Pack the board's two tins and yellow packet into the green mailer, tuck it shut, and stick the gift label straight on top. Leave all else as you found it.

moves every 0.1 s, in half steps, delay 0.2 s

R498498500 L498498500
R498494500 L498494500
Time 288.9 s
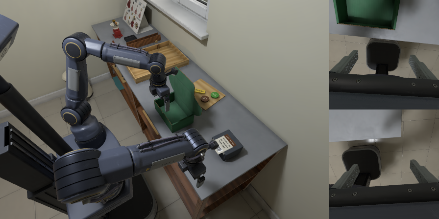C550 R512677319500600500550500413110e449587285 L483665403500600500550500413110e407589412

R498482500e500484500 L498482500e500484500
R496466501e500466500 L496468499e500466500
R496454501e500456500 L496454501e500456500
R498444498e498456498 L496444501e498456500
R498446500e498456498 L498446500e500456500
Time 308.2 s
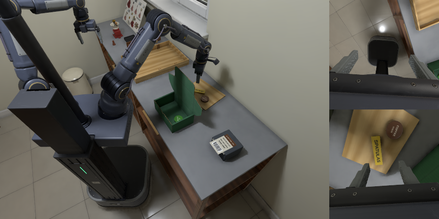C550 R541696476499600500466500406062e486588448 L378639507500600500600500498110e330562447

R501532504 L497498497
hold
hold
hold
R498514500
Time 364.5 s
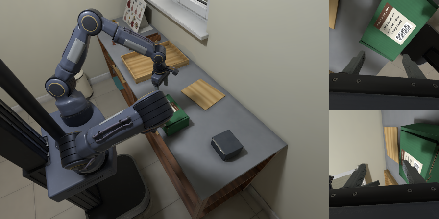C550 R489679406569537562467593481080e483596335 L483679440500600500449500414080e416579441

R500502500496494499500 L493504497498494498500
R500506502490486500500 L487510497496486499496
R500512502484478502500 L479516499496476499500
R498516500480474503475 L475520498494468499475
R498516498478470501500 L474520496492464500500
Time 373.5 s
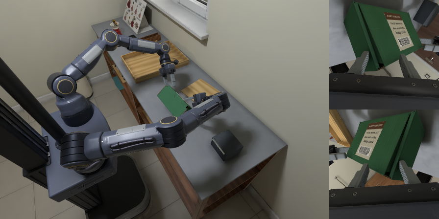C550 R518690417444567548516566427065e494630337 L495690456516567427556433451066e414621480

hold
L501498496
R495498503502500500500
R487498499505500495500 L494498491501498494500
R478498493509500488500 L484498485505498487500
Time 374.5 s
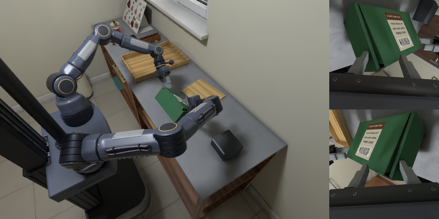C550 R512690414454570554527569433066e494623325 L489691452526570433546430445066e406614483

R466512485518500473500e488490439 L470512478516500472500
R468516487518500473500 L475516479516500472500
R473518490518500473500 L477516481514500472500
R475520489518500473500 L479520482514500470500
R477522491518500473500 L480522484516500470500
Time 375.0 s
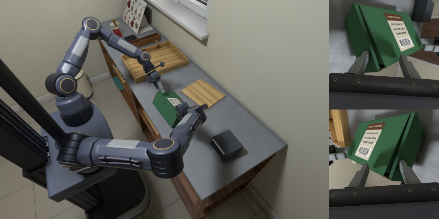C550 R504694409472570565545570444066e491618308 L481695448544571445528431434066e393607488

R477524491518500473500 L482524484516500472500
R477526491518500473500 L479526482516502472500
R475528491518500473500 L479528482516502472500
R475530489517498474500 L479528482514500472500
R477526491514498478500 L482524484511500477500
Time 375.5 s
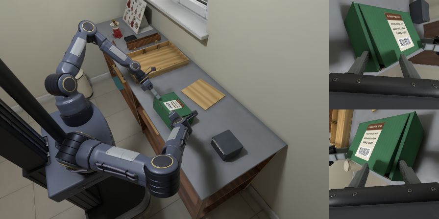C550 R500701406490564576562564454066e488622297 L476701445562565455510437423066e383614493

R482520494511500485500 L487518487508502482500
R487510499506500492500 L491510490
R494504499 L497502495
R501500494 L495498503
R507496484 L490496510498500500500
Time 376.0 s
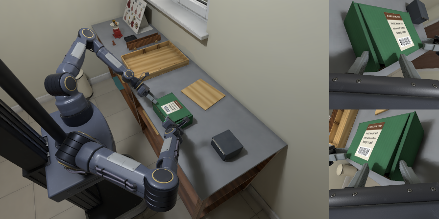C550 R496706404499558581571557460066e487630290 L473706443571558460501442418066e376626498

R507488470 L492486510499496506500
R509478457 L498472502503494514500
R509470440 L505458497506492525500
R510462428498500500500 L509452496508488533481
R507456424492504500500 L517462486510488535500
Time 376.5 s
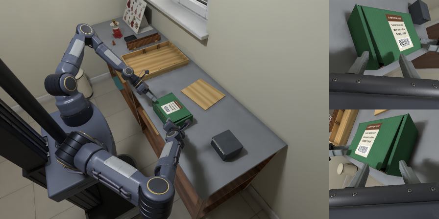C550 R498703397499558581571558460065e483631284 L472703444568563462507443418065e376619496

R503452432482508502500 L523480474510490535460
R499450443474510504500 L528494469512490534500e602414374
R499450449468512505500 L529498467514490536464e598434365
R495450450466512506500 L529500465514490536500
R495450452468512505500 L528502463514490536485
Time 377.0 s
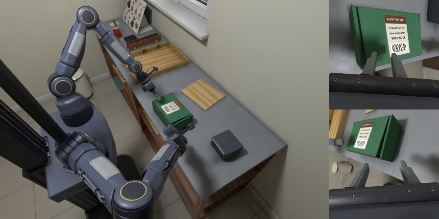C550 R499691379502569572567552448065e472612275 L478697439547584475532457416022e400587470

R495458460472512504500 L526508463516492535500
R495468470480510503500 L523514464518496535500
R496482484488504503500 L515522468518496535500
L513524468518496535500
L508524473515498527500
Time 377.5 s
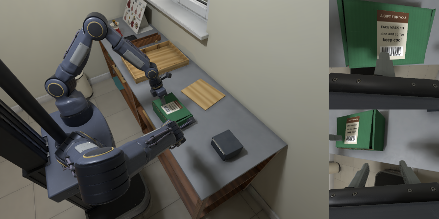C550 R499681368506584553559540430065e461585285 L485699430519598490548482414000e421582437

L506522482508500519500
L500524492504500509500
L498526498
L498526500
L498524500
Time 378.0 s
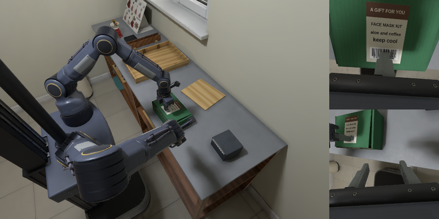C550 R499680368505585552559540430065e460584286 L487705425500600500551500414000e431590423

L498516500
hold
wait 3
R497498503
hold
hold
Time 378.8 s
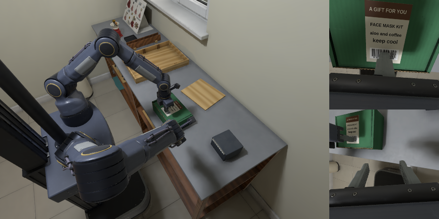C550 R499681368505585552559540430065e460584286 L487708425501600500551500414000e433592422

hold
L496490501
L496470501
L495446503
L485434507
L468432520
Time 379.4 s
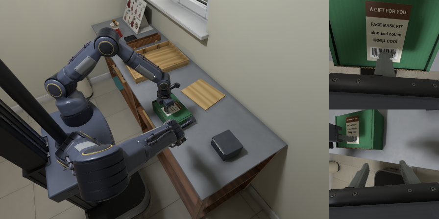C550 R499681369505585552559540430065e460584286 L487706425501600500551500414000e432591423

L452436532500500500540
L438442541500500500540
R498500500 L429446547500500502540
L429452549500500502540
L431454547500500500540
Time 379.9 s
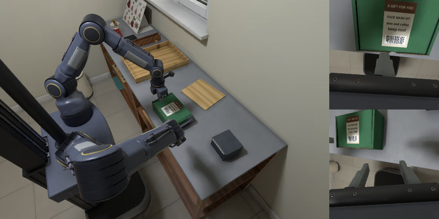C550 R499680368505585552559540430065e460584286 L478690431501600500551499414000e420577427

L444464535500500500540
L459472528500500502540
L477486516500500502528
R498498500
hold
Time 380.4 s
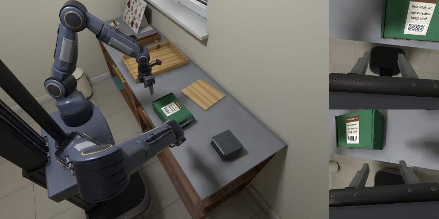C550 R499681368505585552559540430065e460584286 L463679441501600500551500414066e405568433

hold
hold
L498498500
hold
hold
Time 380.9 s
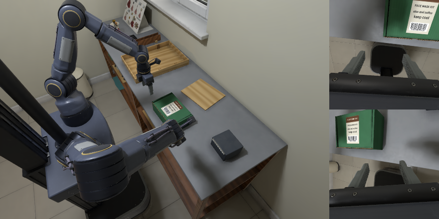C550 R499681368505585552559540430065e460584286 L462679442500600500551500414080e404567433

hold
hold
hold
hold
hold
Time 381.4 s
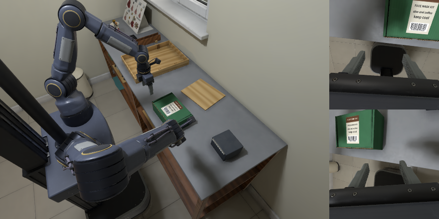C550 R499681368505585552559540430065e460584286 L462679442500600500551500414080e404567433

done
